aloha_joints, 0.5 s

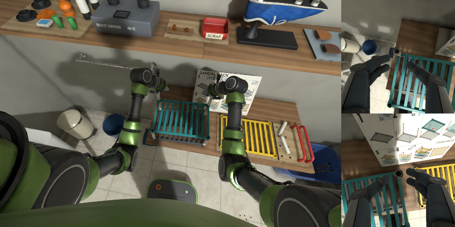R joints -1 16 97 35 -87 92, 651 -159 277, 40 -9 -91, -8 -100 6, 34, tips 0 -26 145, 12 25 146, -12 25 146. L joints -3 13 105 31 -91 97, 623 162 300, 40 14 -91, 11 -99 -10, 34, tips 0 26 145, 12 -25 146, -12 -25 146. Torso joints 816. Base. Camera 102 10 984, 48 7 -87, 15 -99 0
[-0.044, 0.234, 1.834, 0.541, -1.583, 1.692, 0.27, 0.000, 0.026, 0.145, 0.012, -0.025, 0.146, -0.012, -0.025, 0.146, -0.022, 0.286, 1.686, 0.603, -1.519, 1.614, 0.27, 0.000, -0.026, 0.145, 0.012, 0.025, 0.146, -0.012, 0.025, 0.146, 0.816, 0.000, 0.000, 0.000]

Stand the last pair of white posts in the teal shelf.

[-0.250, 0.169, 1.832, 0.466, -1.479, 2.012, 0.28, 0.000, 0.026, 0.146, 0.012, -0.026, 0.146, -0.012, -0.026, 0.146, -0.023, 0.210, 1.800, 0.606, -1.557, 1.733, 0.28, 0.000, -0.026, 0.145, 0.012, 0.026, 0.146, -0.012, 0.025, 0.146, 0.816, 0.000, 0.000, 0.000]
